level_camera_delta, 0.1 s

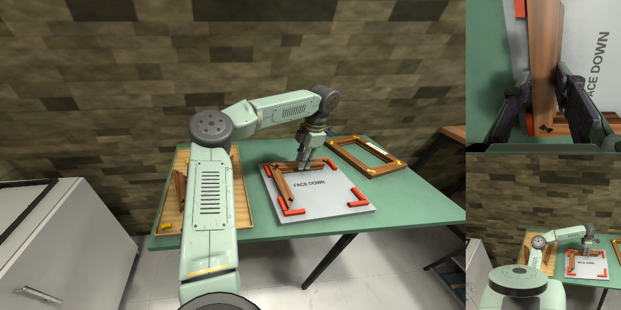R 267 433 501, 0 100 0, 14 0 -99, 33. Base. Camera 489, 0 62 78, 100 0 0

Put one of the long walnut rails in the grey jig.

R500504500500500500492
